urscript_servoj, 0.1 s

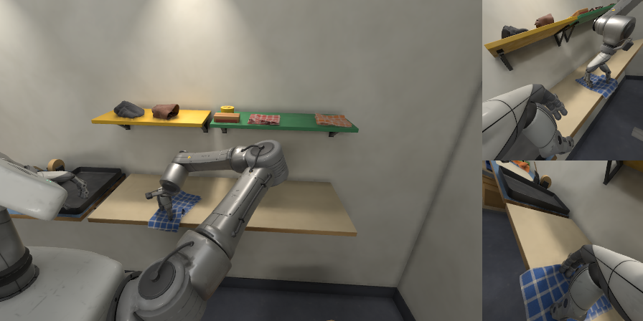R joints 100 54 -94 106 -104 45 -131, 591 -33 16, 1 1 -100, 83 56 1, 59, tips 12 13 134, 25 88 135, 7 88 135, -12 89 132. L joints 115 102 -114 124 -73 30 -166, 494 246 122, 6 -26 -96, -89 43 -18, 41, tips 14 -22 134, 25 -80 135, 7 -80 135, -11 -80 131. Torso joints 526. Base. Camera -194 -364 622, 91 4 -42, 5 -100 2
servoj([1.7509, 0.9365, -1.6335, 1.8421, -1.8139, 0.7881, -2.2875]) # right
rq_move(110) # right
set_thumb([0.012, 0.013, 0.134]) # right
set_index([0.025, 0.088, 0.135]) # right
set_middle([0.007, 0.088, 0.135]) # right
set_ring([-0.012, 0.089, 0.132]) # right
servoj([2.0128, 1.7751, -1.9896, 2.1695, -1.2709, 0.5291, -2.8919]) # left
rq_move(153) # left
set_thumb([0.014, -0.022, 0.134]) # left
set_index([0.025, -0.080, 0.135]) # left
set_middle([0.007, -0.080, 0.135]) # left
set_ring([-0.011, -0.080, 0.131]) # left
set_torso([0.526])
set_base([0.000, 0.000, 0.0000])

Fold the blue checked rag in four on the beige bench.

servoj([1.7602, 0.9467, -1.6248, 1.8795, -1.8736, 0.8074, -2.1952]) # right
rq_move(121) # right
set_thumb([0.013, 0.017, 0.134]) # right
set_index([0.025, 0.084, 0.135]) # right
set_middle([0.007, 0.084, 0.135]) # right
set_ring([-0.012, 0.085, 0.132]) # right
servoj([2.0139, 1.7761, -1.9890, 2.1700, -1.2705, 0.5305, -2.8918]) # left
rq_move(152) # left
set_base([0.000, 0.000, -0.0003])
